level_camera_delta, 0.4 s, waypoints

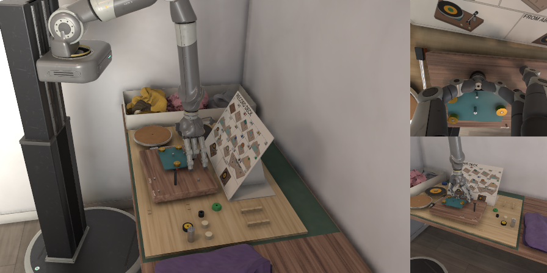R -32 884 1377, 1 100 -3, 33 -3 -94, 9, tips 0 -18 157, 30 96 176, 0 14 159, -30 95 176. Base. Camera 959, 2 50 87, 100 -3 0

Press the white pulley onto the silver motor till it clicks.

R500506500500500500491t500518490i500499501m500471481r500500500 B500500500
